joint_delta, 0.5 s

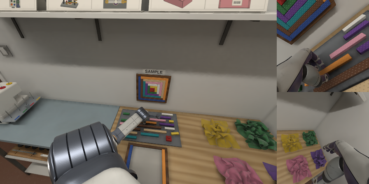R joints 105 10 -74 81 -114 97 -114, 595 35 522, 0 0 -100, 100 0 0, 96, tips 15 -12 123, 21 106 124, 4 106 125, -13 107 122, -28 104 102. L joints -4 28 18 88 3 -61 41, 454 573 24, 3 4 -100, -62 -79 -5, 5, tips 15 -31 124, 16 -59 125, 6 -44 72, -10 -40 64, -21 -39 58. Torso joints 791. Base. Camera 95 75 739, 42 70 -58, 86 -52 0

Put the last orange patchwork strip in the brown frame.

R500501500501500500500500 L474497513585503438503495t501489497i502511497m500500495r500500496l501499496
